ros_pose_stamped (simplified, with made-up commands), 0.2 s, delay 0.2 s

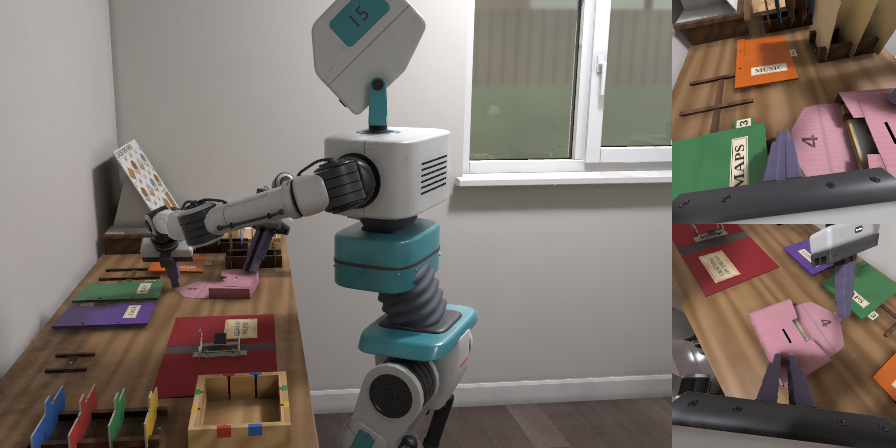R 500 -120 49, 11 54 -83, 98 -19 0, 13. L 663 5 22, 30 -54 -79, -87 -49 0, 0. Base. Camera -606 1557 602, 44 -87 -21, -89 -45 0
right_pose: {position: {x: 0.5005, y: -0.1198, z: 0.0492}, orientation: {x: -0.738, y: -0.610, z: -0.223, w: 0.183}}
right_gripper: {position: 0.0131}
left_pose: {position: {x: 0.6631, y: 0.0053, z: 0.0224}, orientation: {x: 0.815, y: -0.479, z: 0.281, w: 0.165}}
left_gripper: {position: 0.0000}
base: {forward: 0.0000, left: 0.0000, turn_left: 0.000}

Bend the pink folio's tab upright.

right_pose: {position: {x: 0.4996, y: -0.1204, z: 0.0415}, orientation: {x: -0.740, y: -0.610, z: -0.218, w: 0.182}}
right_gripper: {position: 0.0130}
left_pose: {position: {x: 0.6800, y: 0.0132, z: 0.0179}, orientation: {x: 0.819, y: -0.472, z: 0.283, w: 0.163}}
base: {forward: -0.0001, left: -0.0001, turn_left: 0.000}
